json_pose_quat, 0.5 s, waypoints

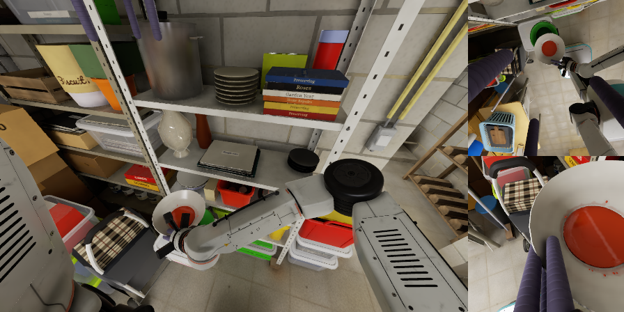R 331 334 988, 20 76 -62, 85 19 50, 9. L 481 350 1579, 0 0 -100, 0 -100 0, 116. Camera 138 26 1585, 75 21 -63, 27 -96 0
{"right": {"position": [0.331, 0.334, 0.988], "rotation": [0.133, -0.485, -0.759, -0.413], "gripper": 0.009}, "left": {"position": [0.481, 0.350, 1.579], "rotation": [0.000, 1.000, 0.000, -0.001], "gripper": 0.116}}

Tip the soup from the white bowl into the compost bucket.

{"right": {"position": [0.317, 0.335, 0.943], "rotation": [0.127, -0.483, -0.760, -0.417], "gripper": 0.000}, "left": {"position": [0.480, 0.350, 1.579], "rotation": [0.000, 1.000, 0.000, 0.000]}}
